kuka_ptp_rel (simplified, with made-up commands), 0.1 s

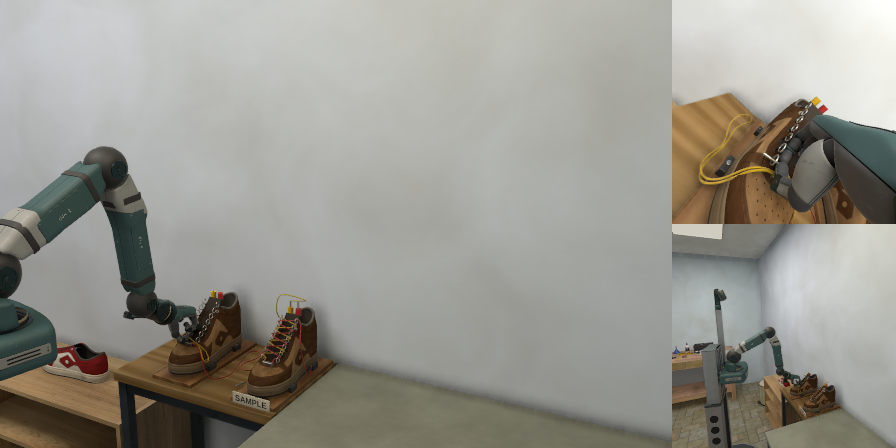R joints -7 54 119 -48 -3, 598 76 89, 30 0 -95, 94 15 30, 0, tips 17 37 106, 19 52 108, 7 44 64. Torso joints 750. Camera -510 -1370 876, 74 62 -25, 64 -77 0

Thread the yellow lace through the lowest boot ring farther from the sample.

GRIP(3.0)
SET_thumb({thumb_x 0.0, thumb_y -1.6, thumb_z 0.0})
SET_index({index_x -0.5, index_y 3.0, index_z 0.0})
